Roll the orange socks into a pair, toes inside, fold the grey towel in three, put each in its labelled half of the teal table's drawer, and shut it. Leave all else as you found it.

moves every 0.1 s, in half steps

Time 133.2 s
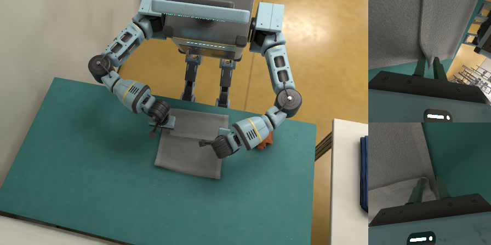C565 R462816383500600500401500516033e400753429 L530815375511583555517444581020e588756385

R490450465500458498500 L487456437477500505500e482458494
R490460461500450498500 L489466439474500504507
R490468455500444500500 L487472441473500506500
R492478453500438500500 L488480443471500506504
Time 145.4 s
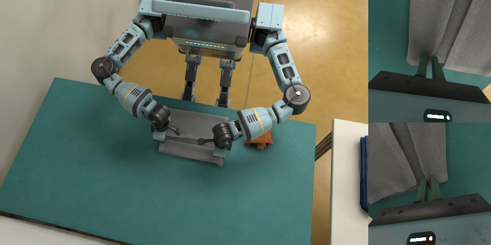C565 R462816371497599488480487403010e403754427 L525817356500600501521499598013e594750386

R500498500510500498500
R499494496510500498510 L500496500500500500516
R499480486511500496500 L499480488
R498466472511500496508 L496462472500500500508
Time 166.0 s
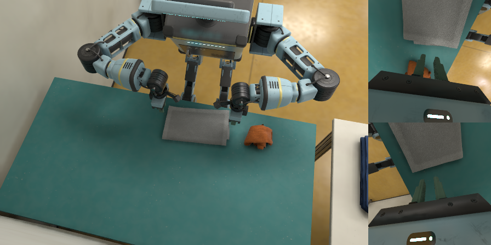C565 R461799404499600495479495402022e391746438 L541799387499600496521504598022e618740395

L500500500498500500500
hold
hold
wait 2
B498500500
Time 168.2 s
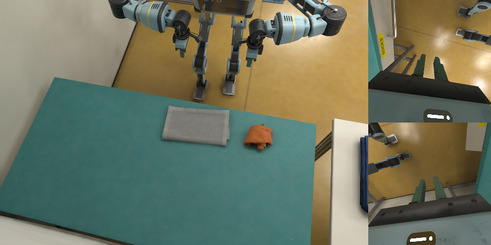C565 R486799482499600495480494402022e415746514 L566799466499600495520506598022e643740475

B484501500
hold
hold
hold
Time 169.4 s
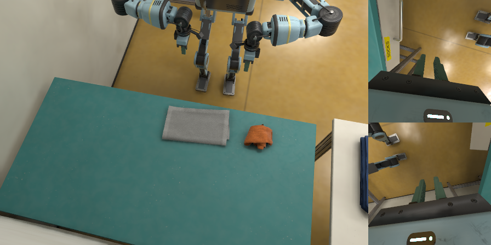C565 R487799485499600495480495402022e416746518 L562808460496598478520522595022e640745476

L463562438463500509500
L463562438463500509504e467540486
L463562438463500509500
L463562436463502509503
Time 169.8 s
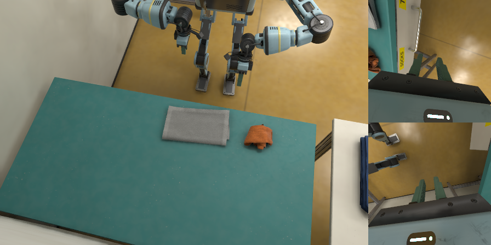C565 R487799485499600495480495402022e416746518 L555820449491589456519545588035e634754473

L463562438463502508500
L465558440465500507500
L468558441471500508500
L472556442477500507500e463544499
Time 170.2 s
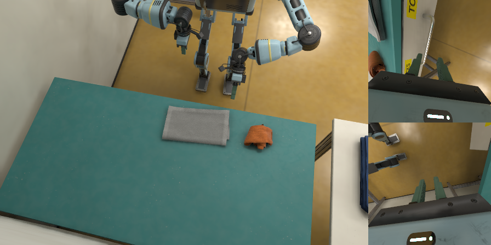C565 R487799485499600495480495402022e416746518 L547832436486575436516566573038e626766472

L476554444482500504500e463536499
L481550445488500502503e465532499
L485550448e469530500
L488544451e472526502
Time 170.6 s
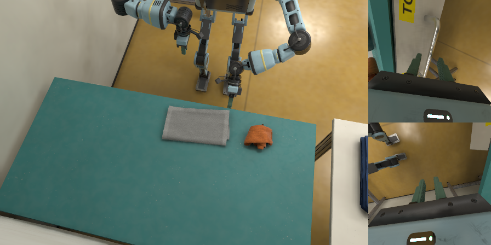C565 R487799485499600495480495402022e416746518 L542845422484567428515574566041e619773472

L494526469e482512502
L498510490e494502499
hold
L500500502498500500479
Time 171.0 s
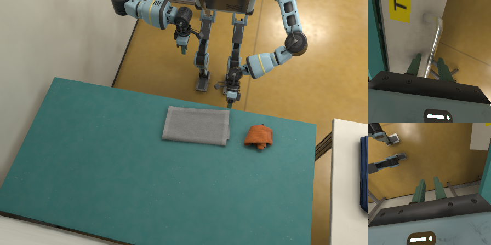C565 R487799485499600495480495402022e416746518 L542849419484567428515574566041e616775472

hold
L500502500500500500500
hold
L500500500
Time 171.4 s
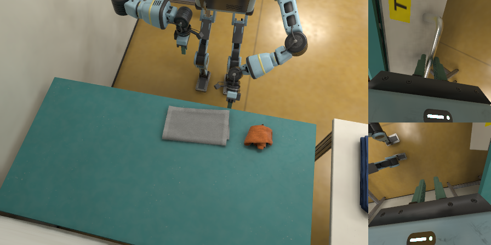C565 R487799485499600495480495402022e416746518 L542849419484567427514574565020e616775472

L500500500500500500480
hold
hold
hold
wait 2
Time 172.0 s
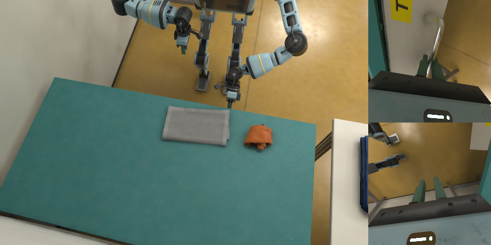C565 R487799485499600495480495402022e416746518 L542848418484567427514575565012e616775472

R495496475497510496529 L507502525502500500500
R490492449494522493536 L512502551
R489490437492528491500 L517504574506500499500
R489488435492530491500 L519504584508500498500e526500507
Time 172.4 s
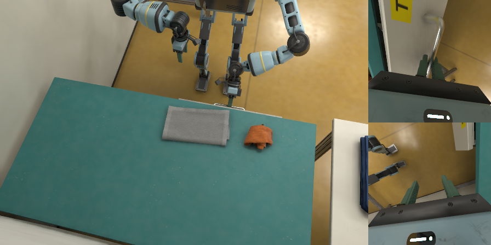C565 R485798476502600492467493406058e416746518 L543848425484567428515574566012e619775473

R488488431490532490500 L519504584510500498500e524498505
R487490427490532490500 L519504582512500498500e524502507
R487492425490532490500 L519506584514500497500e522504508
R487492423490534490500 L520506588514500497500e518502507
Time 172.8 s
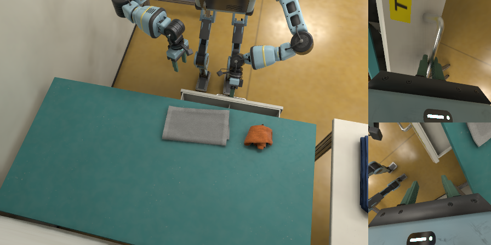C565 R482796458507598483443490419058e417747517 L547849441485572432516569570012e624775474

R485496424490534490500 L521506592516502497500
R485500424490534490500 L521506594520502496500
R485502425490534490500 L521506594522500496500
R487504425490534490500e517504484 L521506594524500495500
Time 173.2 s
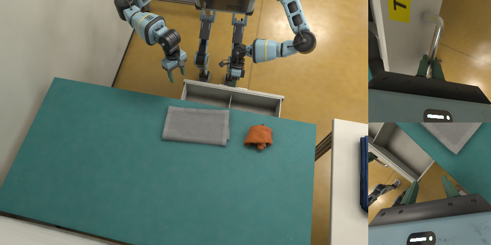C565 R478797441509596475423491437058e421749513 L550849457487580441517560578012e627776476

R485504424490534490500e521504482 L521508596524500495500e509502504
R485506424490534490500e526510478 L519508596524500495500
R484508422490534490500e528510478 L520508598524502495500
R485512424490532490500e532512475 L520508598525502495500
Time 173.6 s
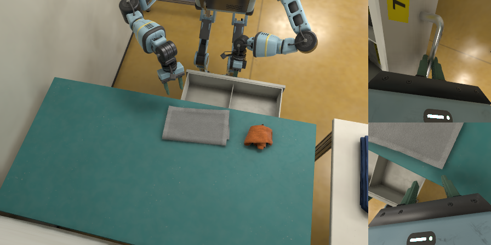C565 R475799424509594466409494458058e426750509 L554849473490587453519549585012e629776476

R483514424490532490500e534510475 L519508596525502495500
R483516424490534490500 L519508594524500495500
R483516424490534490500 L519508594524500495500
R485518425490532490500 L519508594524502495500
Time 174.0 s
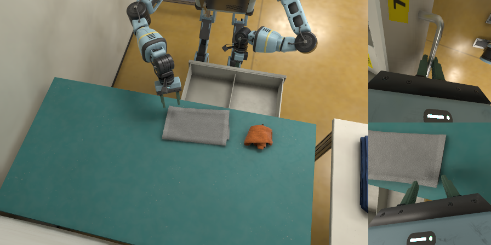C565 R471802409508591459402499479058e435753503 L557849487493593463520537591012e630779478

R486520431492530489500 L518508588522502496500
R487518437492528491500 L515508585522502496500e496518509
R489514443493526493500 L514508579520502496500e495516507
R491512453493520493500 L512510571518502496500e495516505
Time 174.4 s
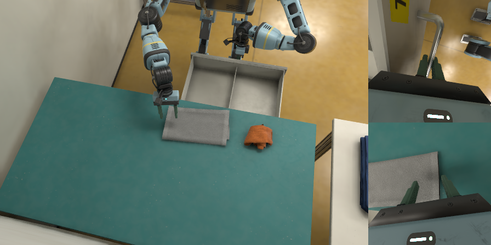C565 R468806395504588453400505500058e448755497 L560849501495596474521527594012e630782479

R495510475495512497500 L509508553
hold
hold
hold
hold
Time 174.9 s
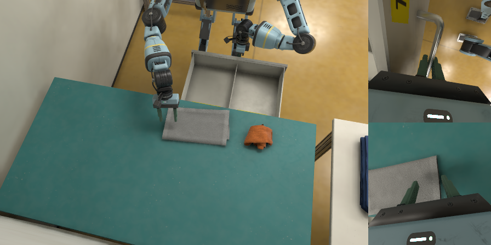C565 R468807392503587451400506505058e453756495 L561849505496597477521523595012e629783479

hold
R498498502
R498496502
hold
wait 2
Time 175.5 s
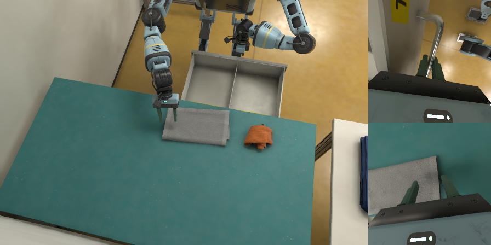C565 R468807392503587451400506505058e452755495 L561849505496597477521523595012e629783479

L499508516506500501510
L499506515506500501518
hold
L500492500504502499500
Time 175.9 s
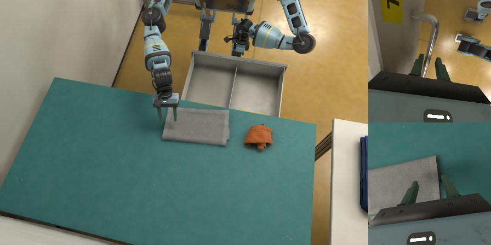C565 R468806392503587451400506505058e452755495 L561850507495598479521521596030e629783480

L500462500519502494500
L503428504535500491500
L500410500539502490500
L498410490533506491503
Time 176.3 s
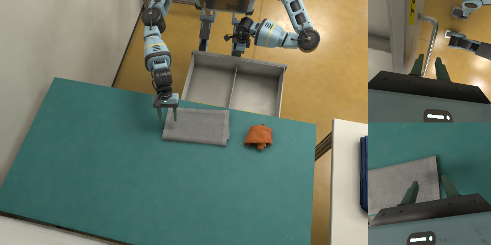C565 R468806392503587451400506505058e452755495 L562837507500600499522501597030e631774476

L494416469523512493500
L490426451516516497506
L484440432506524499500e497442486
L481450414498528500505
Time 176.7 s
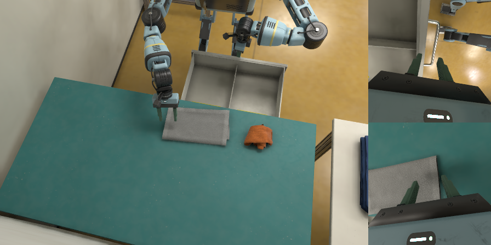C565 R468807392503587451400506505058e452755495 L559821497504599511534488593039e632761473

L478456402492532502500
L477460398489534504505
L477464398487536505500
L477462396487536505505
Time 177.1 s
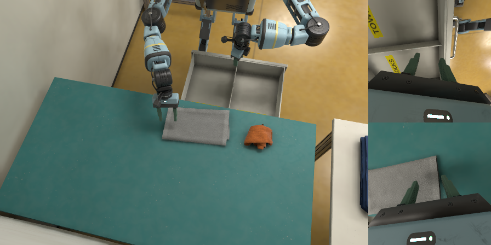C565 R468807392503587451400506505058e452755495 L555812476503600503556496583049e630754472

L477464395486536503500e480472492
L475466395484536503504e480472492
L475472395484536503500e478480492
L475478395482536504500e476486493
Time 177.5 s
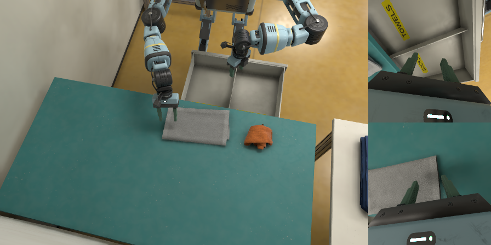C565 R468807392503587451400506505058e452756495 L550806456500600494574503568058e625749470

L474488391480536502500e474492493
L474496391478538500500e472498493
L474504389476540501500e468502492
L473510387474540501500e470506494
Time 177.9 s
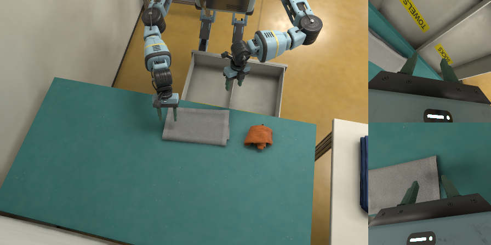C565 R468807392503587451400506505058e452755495 L544803430495598479591513540058e619748468

L473510387474538501500
L472510389474538501500
L472512389473540499500
L471510387471540500500
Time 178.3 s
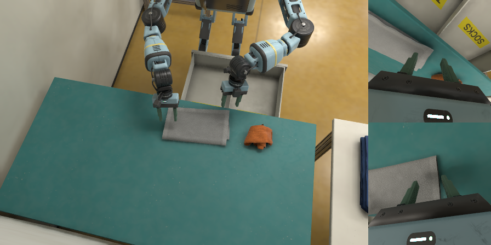C565 R468807392503587451400506505058e452755495 L538805406487593464598518510058e610750467

L469510388472540502500
L471510398474536501500
L483506436484522501500
L493502477
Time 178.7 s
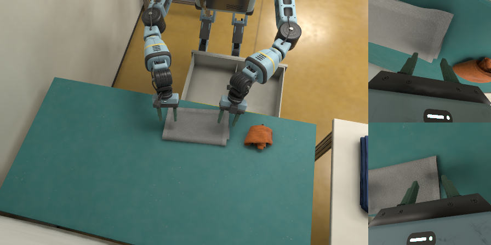C565 R468807392503587451400506505058e452755495 L533807386476586455597518483058e599755467

L500500498496502501500
Le506494499
L500502500500500500500
hold
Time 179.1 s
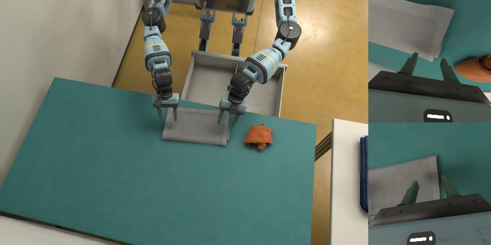C565 R468807392503587451400506505058e452755495 L533807386476585454597518482058e600754467

hold
hold
hold
R498520500 L500520500
R498554500 L498554500
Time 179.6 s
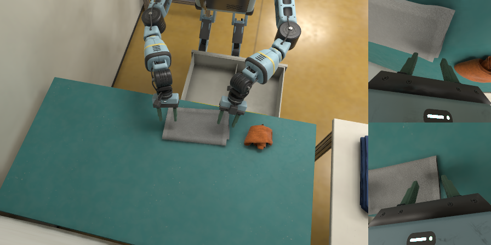C565 R467808392503587451400506505058e452756495 L533808386476585454597518482058e599755467

R498570500 L498570500
R498558498 L498558500
R500534500 L500534500
R500518500 L500522500
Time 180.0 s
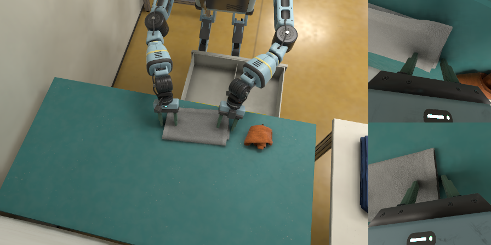C565 R467819392503587451400506504058e455762495 L533818386476585453597518482058e598760467

R498516500 L500520500
L500516500
R502514498502500500488 L498514500504500501489
R504512499502498500500 L494512501503502504500
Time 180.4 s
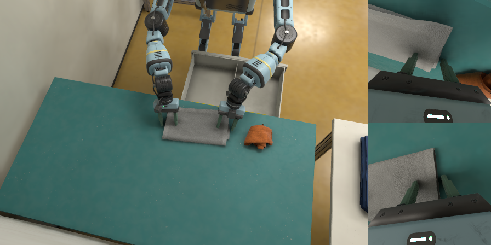C565 R468819392504587450400508504054e455762496 L533818386477585453597517482058e597760467

R506512499502498500481 L488512500503502505477
R506512499502498498500 L480510502504504507500
R502512500502498498490 L482508502502504508490
R506512499502498498490 L486508501501502506490
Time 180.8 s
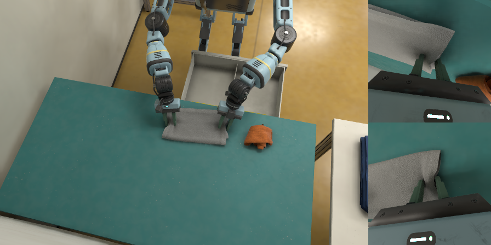C565 R470819392508586450401510503029e455763496 L531818386473585454596520481029e597761468

R506514499502498498490 L492508500501502504490
R508512498502498498490 L490510500503502504490
R508512500502498498491 L490512500503502504491
R512512500502498498491 L488510500503504504492
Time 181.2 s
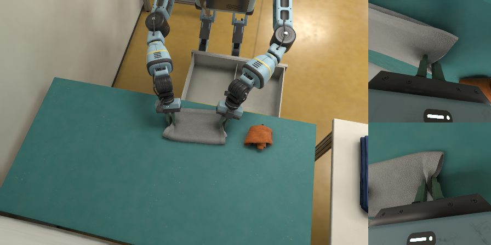C565 R472818392511586450401513501012e456763495 L528818386469584455595524479010e596762468

R508512498502498498494 L492512500502502502495
R506512499502498500494 L494512501500502500495
R502514500502500500495 L498512500502500500500
R502514502502500500495 L498512500502500500500
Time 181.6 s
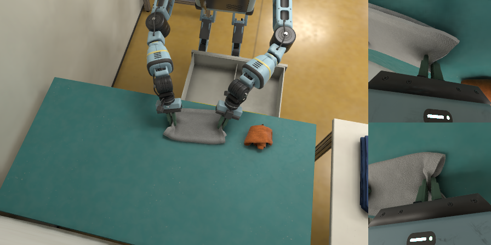C565 R473818392512586450401514500009e456763495 L527818386467583455594525478008e596762468

R502514502502500502495
hold
hold
R513478514506498501500 L496480519504494489500
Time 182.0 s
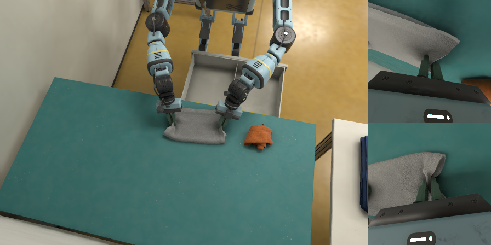C565 R473818392512585449401514500009e456763495 L527818386467583455594525478008e596762468

R524444528508494500500 L494448542507488482500
R526432538509490504500 L498432560509482482500
R525438544509486506500 L509440574509478486500
R525454544512482510500 L513456583513474491500e526458497
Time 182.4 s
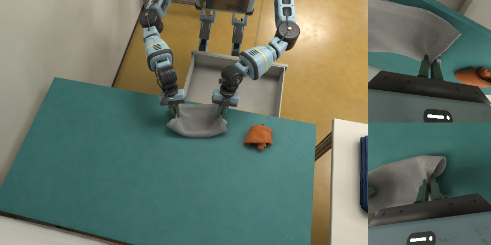C565 R478807399513589456401512495008e448758497 L527806398482588456598515491007e599753467

R523468542512478510500 L513472587513470495500e526466499
R524482538510472510500 L512482587514466497500
R523490534511470512500 L512490587514464497500
R524496530509468513500e504484497 L507494586514464499500
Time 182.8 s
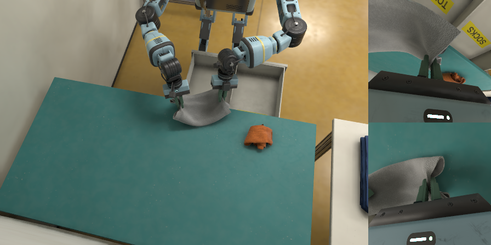C565 R483802407512593465403504478008e446755498 L529802416494592462598513515007e604748466

R526500527506466511500 L505502585512464500500
R523502524506466511500 L504504583512462500500
R525504523506468511500 L502504583513462502500
R527504525506468511500 L502506581513462502500e492500500
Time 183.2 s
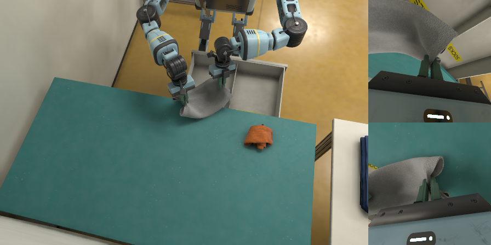C565 R488802412512595473411498455007e447753497 L530802434503595469590511542007e604748466

R528506527504466511500 L502508579512462500500e490500500
R530510529502466512500 L497510578510462500500
R533514530500466510500 L493512577511462502500
R535516532498464511500 L493516575511462502500
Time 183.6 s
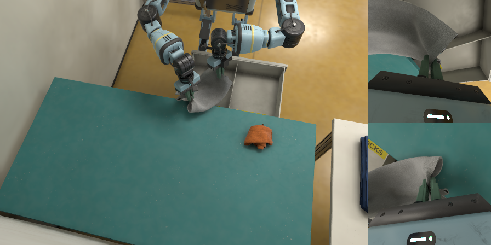C565 R494803418510597477423493437007e448753497 L530803449509597476577508563007e601750466

R535516534498464511500 L492518573511462502500
R538518535496466511500 L490520571509462502500
R537520533496466511500 L490520569509462502500
R535526534496468511500 L490524569509464502500e480518502
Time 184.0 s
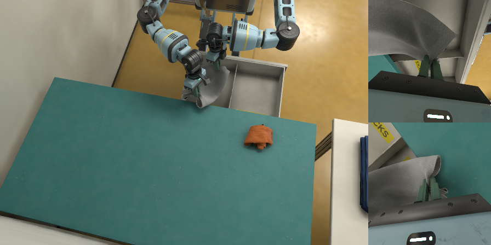C565 R503808426508597477445485418007e447755497 L528808466513598487554504584007e597755467

R535532532496470511500e504504499 L491530565509466502500e484522503
R532544528494472511500 L491544555509468502500
R529556521492474512500 L489556547511472504500
R522576518494480509500 L491572536511476504500
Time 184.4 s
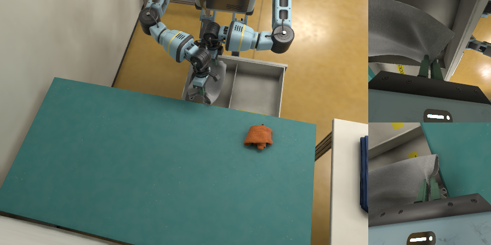C565 R510817432505596474465477409007e448758497 L526817479513599496534499594007e594762468

R519582513492484510500 L493582526509482504500
R514586507492488510500 L494588522507486503500
R509584502491492508500e518536500 L495584517507490503500
R504578497493496506500 L497578515507492503500
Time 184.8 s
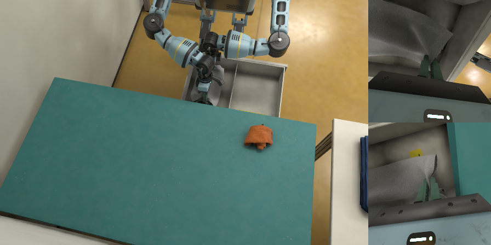C565 R513832434502595470474471408007e451766497 L525833483511599502524495597007e594773471

R501572494495496505500 L498570513505496503500
R498566492495498505500 L500564512505498503500e504530511
R498556490 L502556510505498503500
R498534492498500502500 L501534506
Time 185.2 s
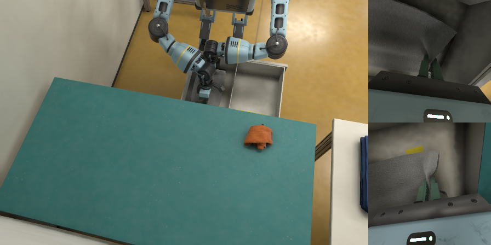C565 R513849433499594466477467408007e456774498 L524849486509599507521491597007e595781473

R499512496498500502500 L500512502
R500502500
hold
hold
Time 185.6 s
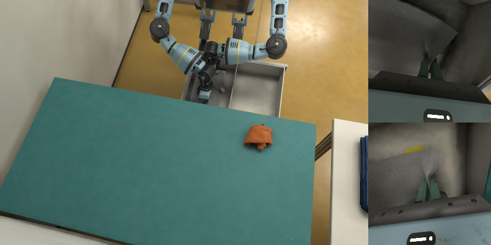C565 R513850432498594466478466409007e457774498 L524850486508599507521491597007e595781474

R500502498500500500506 L502504502502500500506
R500502498500500500520 L503504504502500500520
R500502498
R497500496500500500533 L500498502500500500513
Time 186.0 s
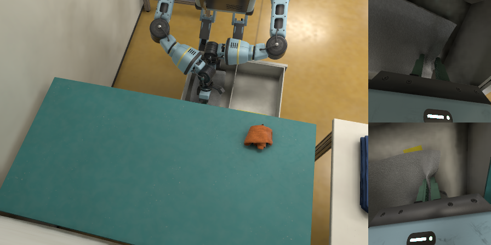C565 R513850432498594466477466409008e457774498 L525850487509599508521491597034e595782474

L500498502
R500494498 L500492502
R504458509 L502458502
R505422524e471456496 L502420498
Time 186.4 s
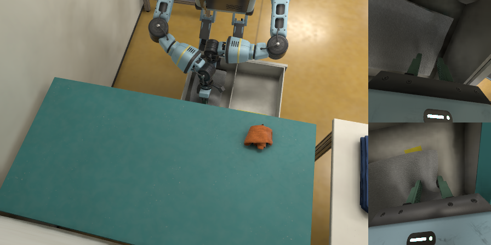C565 R513844433498594466477466409040e456773498 L525844487509599508521491597040e595780473

R498406529500504500500e463446497 L507408484496494503500
R486418531504510497500e462454502 L517418474496488503509
R476432531507516496500 L527430462495482503500
R468440533507520496500 L532438449493478504509
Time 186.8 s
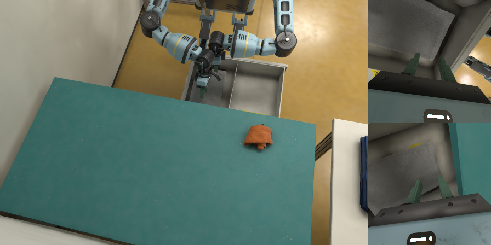C565 R509828440497595468469469410040e447763498 L529827481505600504511495599055e601771470

R460452535509524496500 L539448439491472506500
R454460534509528494500 L545456432491468506508
R452464534511528494500 L549460427491466506500e563470500
R450464535511528494500 L550460425489464506508e562470504
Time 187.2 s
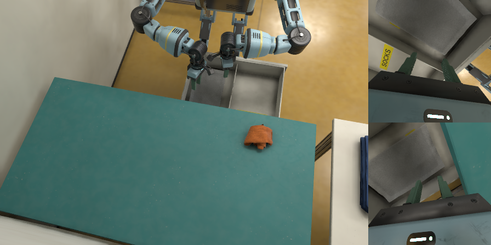C565 R499819447496597476450477416040e438759502 L539818466500600498487502599070e614765469

R450464535511528494500 L550460425489464506500e558474507
R451466532511530494500 L550460425489466508507e555476509
R454470534511530496500 L548464425489466508500
R458470533509528496500 L544466424489466508505
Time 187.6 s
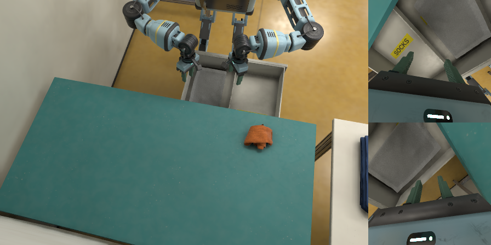C565 R489812454495599484432485428040e429756507 L549809450496599490462508592083e625760471

R464478536509528496500 L540474425489466508500
R468482535507528494500 L535478421488466511503
R475488536507528496500 L533484420488466513500
R478492535505528497500 L529488421488468513504
